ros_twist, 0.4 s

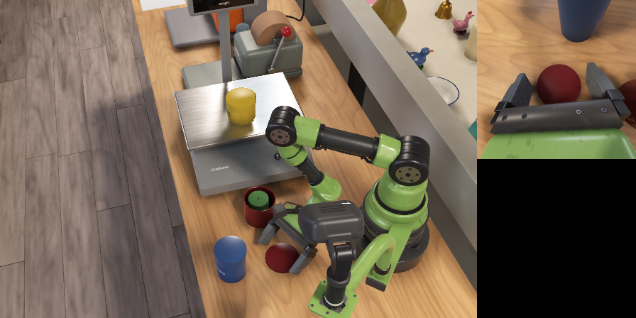R 193 167 22, 25 72 -64, 94 -33 0, 94. Camera -105 795 1093, 36 -57 -73, -86 -51 -3

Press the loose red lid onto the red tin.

twist: {linear: {x: -0.002, y: -0.001, z: 0.000}, angular: {x: 0.00, y: 0.00, z: 0.00}}
gripper: {position: 0.052}
